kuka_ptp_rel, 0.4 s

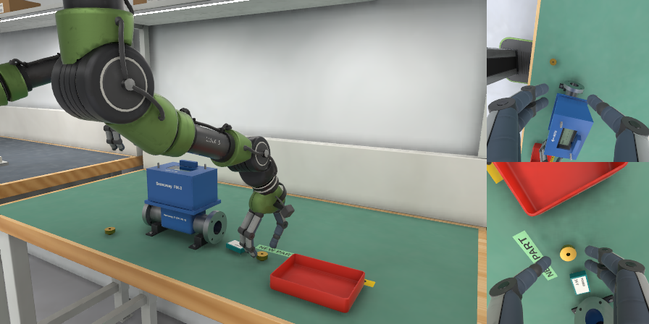R joints 13 -5 77 -9 -35 -158, 453 -307 35, 0 9 -100, -89 46 5, 50, tips 0 -34 145, 12 34 147, -12 33 147. L joints -20 -5 113 -15 -71 -157, 475 104 247, 0 0 -100, 100 5 0, 58, tips 0 38 145, 12 -37 147, -12 -37 147. Torso joints 837. Base. Camera -292 -606 404, 89 42 -21, 42 -91 0

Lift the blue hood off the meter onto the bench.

R: PTP_REL {A1 -7.22, A2 -3.16, A3 16.10, A4 -1.63, A5 -13.15, A6 2.13}
R: GRIP(122.9)
R: SET_thumb({thumb_x 0.0, thumb_y -27.8, thumb_z 0.5})
R: SET_index({index_x 0.0, index_y 24.8, index_z 0.2})
R: SET_middle({middle_x 0.0, middle_y 25.4, middle_z 0.3})
L: PTP_REL {A1 0.01, A2 0.05, A3 -0.07, A4 0.01, A5 0.00, A6 -0.01}
L: GRIP(57.7)
